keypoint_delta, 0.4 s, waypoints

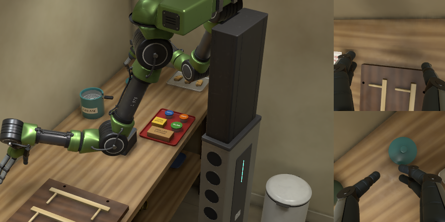R -171 1208 2217, -22 92 33, 85 2 53, 36, tips 0 -27 146, 12 26 147, -12 26 147. L -575 1193 1389, -37 93 -1, 43 18 88, 126, tips 0 75 145, 12 -74 147, -12 -74 147. Base. Camera 1355, 0 56 83, 100 0 0

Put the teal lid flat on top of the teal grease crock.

R498569567521500528523499501t500500500i500500500m500500500 B500500500
